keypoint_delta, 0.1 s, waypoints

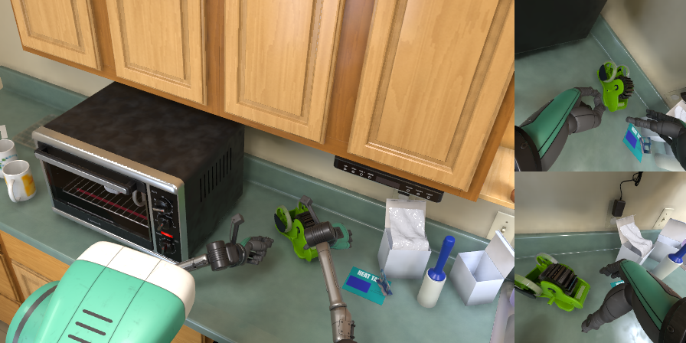R 243 1092 1066, -21 89 41, 89 0 45, 96, tips 16 -12 123, 21 101 126, 4 106 125, -13 107 122, -28 104 102. L 99 1092 1014, 93 37 9, 26 -44 -86, 0, tips 33 -78 94, 29 -110 121, 6 -40 64, -10 -38 59, -22 -38 55. Camera 1225, 3 62 78, 100 -4 0

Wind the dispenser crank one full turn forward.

done
